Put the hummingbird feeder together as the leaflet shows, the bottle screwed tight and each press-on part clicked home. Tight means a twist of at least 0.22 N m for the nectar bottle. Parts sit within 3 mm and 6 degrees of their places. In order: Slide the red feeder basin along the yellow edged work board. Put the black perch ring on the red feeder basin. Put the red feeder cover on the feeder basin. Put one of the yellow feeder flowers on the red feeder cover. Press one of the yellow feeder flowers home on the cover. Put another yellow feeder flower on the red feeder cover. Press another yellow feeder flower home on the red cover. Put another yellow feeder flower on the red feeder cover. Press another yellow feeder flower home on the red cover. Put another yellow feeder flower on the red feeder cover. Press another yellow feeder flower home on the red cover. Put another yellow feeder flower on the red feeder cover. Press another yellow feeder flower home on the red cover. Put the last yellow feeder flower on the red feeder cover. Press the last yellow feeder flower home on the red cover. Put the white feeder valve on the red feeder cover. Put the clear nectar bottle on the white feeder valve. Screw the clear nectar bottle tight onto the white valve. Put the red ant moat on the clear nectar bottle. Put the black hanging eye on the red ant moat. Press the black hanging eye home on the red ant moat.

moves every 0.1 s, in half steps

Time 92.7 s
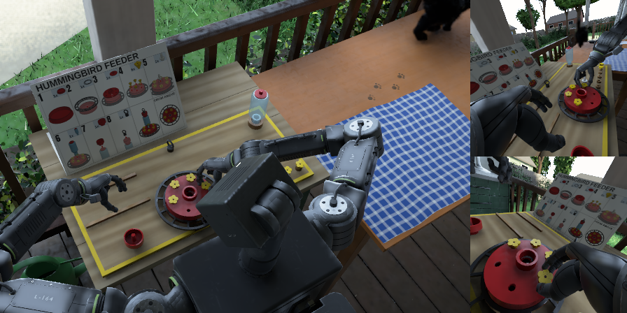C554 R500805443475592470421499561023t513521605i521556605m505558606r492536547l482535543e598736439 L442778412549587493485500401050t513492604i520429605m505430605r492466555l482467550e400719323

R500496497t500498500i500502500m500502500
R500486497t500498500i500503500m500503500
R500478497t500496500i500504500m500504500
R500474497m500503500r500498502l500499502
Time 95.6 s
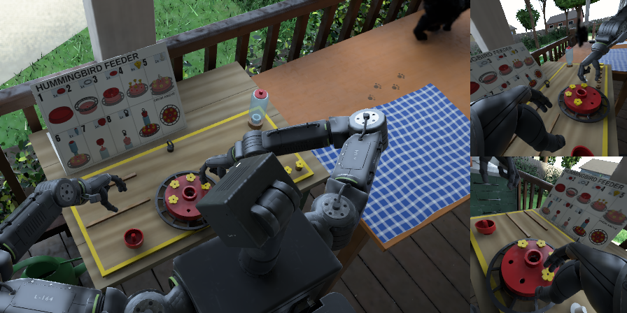C554 R504797439485592463418510557034t512516605i520563605m505562605r492534555l482533550e599729439 L442778412549587493485500401050t513492604i520429605m505430605r492466555l482467550e400719323

R574500530501498504500
R597498541499498506500t500499500
R614498548500498507500
R624500551500496507500
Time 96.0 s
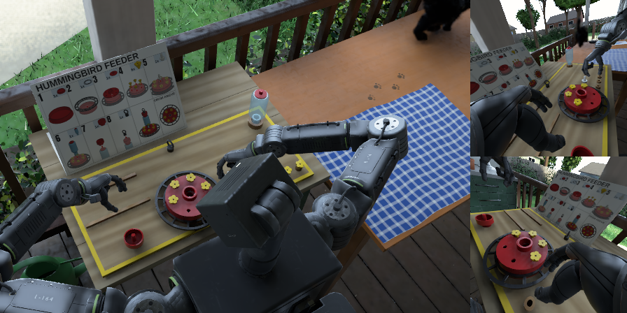C554 R518797446483591462417508556035t512515605i520563605m505563605r492534555l482533550e610727433 L442778412549587493485500401050t513492604i520429605m505430605r492466555l482467550e400719323

R628500553500496507500
R629500554500496507500
R630498556500496507500
R630498556500496507500
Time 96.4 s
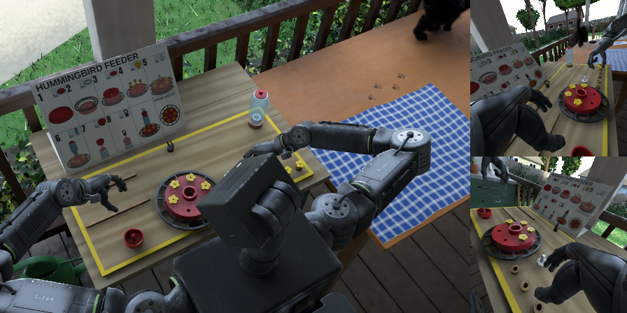C554 R538798454480590462416505555035t512515605i520563605m505563605r492534555l482533550e622726423 L442778412549587493485500401050t513492604i520429605m505430605r492466555l482467550e400719323

R632498555501496509500
R628500553500496510500
R614514548
R597530541500498507500
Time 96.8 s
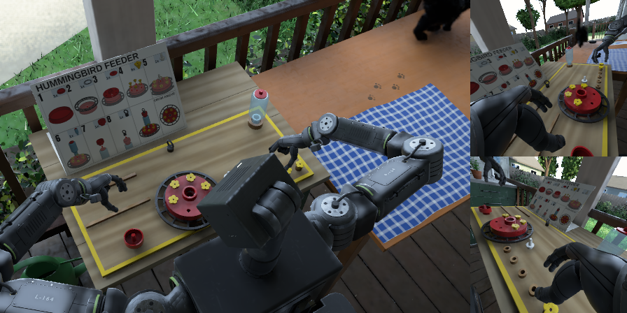C554 R557799462477589461415501553035t512515605i520563605m505563605r492534555l482533550e627725417 L442778412549587493485500401050t513492604i520429605m505430605r492466555l482467550e400719323

R566546526
R539552516
R518540507
hold
